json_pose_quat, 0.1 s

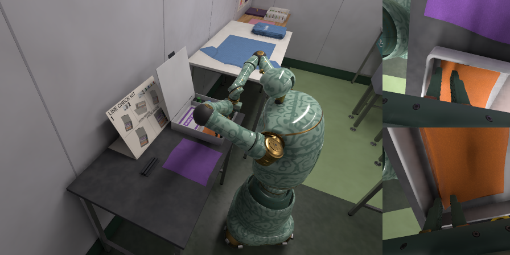R 388 -194 834, 1 0 -100, 100 1 1, 16. L 387 16 837, -1 1 -100, 100 0 -1, 16. Base. Camera 175 998 1765, 28 -70 -66, -91 -42 6
{"right": {"position": [0.388, -0.194, 0.834], "rotation": [0.003, 0.704, 0.710, 0.005], "gripper": 0.016}, "left": {"position": [0.387, 0.016, 0.837], "rotation": [0.007, -0.706, -0.708, -0.001], "gripper": 0.016}, "base": [0.000, 0.000, 0.000]}

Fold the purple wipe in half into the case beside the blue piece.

{"right": {"position": [0.388, -0.188, 0.874]}, "left": {"position": [0.389, 0.025, 0.875]}}
